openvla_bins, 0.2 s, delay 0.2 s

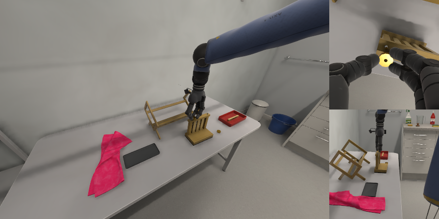R 179 41 679, 0 84 54, 78 -34 52, 16, tips 0 -20 175, 15 19 177, -15 20 178. Base. Camera 597, 0 -85 -53

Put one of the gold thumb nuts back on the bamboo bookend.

127 130 131 128 128 128 2 128 128 128 128 128 128 128 128 128 128 128 128
